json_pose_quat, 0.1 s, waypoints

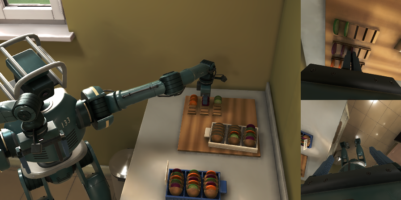R 348 -57 377, 0 0 -100, 0 -100 0, 110. L 69 762 52, -2 0 -100, 76 -65 -2, 4. Base. Camera 1137 -95 1136, -70 36 -62, 50 86 -7
{"right": {"position": [0.348, -0.057, 0.377], "rotation": [0.000, -1.000, 0.000, 0.000], "gripper": 0.110}, "left": {"position": [0.069, 0.762, 0.052], "rotation": [0.007, -0.908, -0.420, 0.009], "gripper": 0.004}, "base": [0.000, 0.000, 0.000]}

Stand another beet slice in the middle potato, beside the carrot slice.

{"left": {"position": [0.073, 0.761, 0.081], "gripper": 0.005}}
